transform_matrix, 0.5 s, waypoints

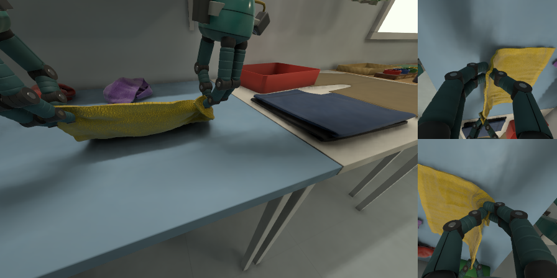R 420 -119 90, 11 13 -98, -96 -25 -14, 0, tips 0 -8 146, 12 1 145, -12 8 147. L 425 109 94, 15 -14 -98, 99 -1 15, 0, tips 0 10 147, 12 -7 147, -12 -7 148. Base. Head -20 35. Camera 182 -30 176, 77 -28 -58, -34 -94 0
right matrix: 0.269 -0.957 0.113 0.420 -0.958 -0.253 0.133 -0.119 -0.099 -0.144 -0.985 0.090; gripper: 0.000; thumb: 0.000 -0.008 0.146; index: 0.012 0.001 0.145; middle: -0.012 0.008 0.147
left matrix: 0.031 0.989 0.146 0.425 0.989 -0.010 -0.144 0.109 -0.141 0.149 -0.979 0.094; gripper: 0.000; thumb: 0.000 0.010 0.147; index: 0.012 -0.007 0.147; middle: -0.012 -0.007 0.148
base: 0.000 0.000 0.000
head: -0.349 0.619

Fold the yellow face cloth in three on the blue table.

right matrix: 0.256 -0.967 0.010 0.441 -0.961 -0.254 0.106 -0.119 -0.100 -0.037 -0.994 0.089; thumb: 0.000 0.002 0.141; index: 0.012 -0.002 0.144; middle: -0.012 0.001 0.143
left matrix: 0.015 0.999 0.041 0.445 0.990 -0.009 -0.139 0.108 -0.139 0.043 -0.989 0.093; thumb: 0.000 -0.001 0.142; index: 0.012 0.002 0.144; middle: -0.012 0.002 0.144
